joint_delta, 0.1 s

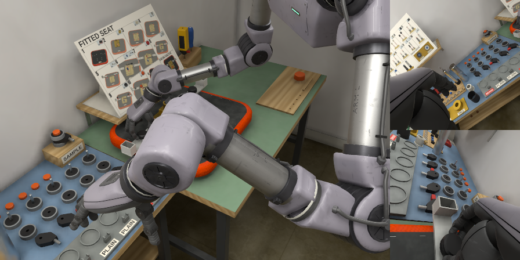R joints -7 11 87 23 -45 -19, 419 -322 80, -1 1 -100, 98 21 -1, 31, tips 14 23 124, 23 70 125, 5 69 125, -12 42 56, -28 39 51. L joints 10 36 124 52 -89 -18, 475 325 405, 6 6 -100, -74 67 0, 96, tips 15 12 123, 26 -105 124, 5 -106 125, -16 -106 122, -40 -102 103. Torso joints 658. Base. Camera 427 719 893, -15 -77 -62, -98 21 -3

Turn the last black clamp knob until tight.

R488431475203543863485t504530490i499485496m500486495r500500500l500500500 L500499501499499500500t500500500i500500500m500500500l500500500 B500500500
